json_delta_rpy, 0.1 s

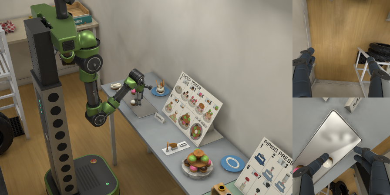R 433 -128 86, 0 -1 -100, -67 -74 1, 62, tips 0 -40 145, 12 39 147, -12 39 146. L 181 759 57, 0 0 -100, -100 0 0, 126, tips 0 75 145, 12 -74 147, -12 -74 147. Base. Camera -483 -1918 1444, 39 73 -55, 88 -48 -1

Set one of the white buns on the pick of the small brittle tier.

{"right": {"position": {"x": -1.3, "y": 22.3, "z": -2.8}, "rotation": {"roll": 0.0, "pitch": 0.0, "yaw": 1.4}, "grip": 0.50}}
